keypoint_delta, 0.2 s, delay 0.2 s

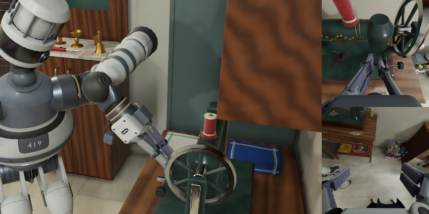R -587 383 608, 65 73 -21, -19 -11 -98, 120. L 23 454 709, 68 71 -18, -25 0 -97, 10. Camera 1439, 1 41 91, 100 -2 0

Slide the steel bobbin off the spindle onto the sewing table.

R500500500501500505499499496 L505499515502501509497501491
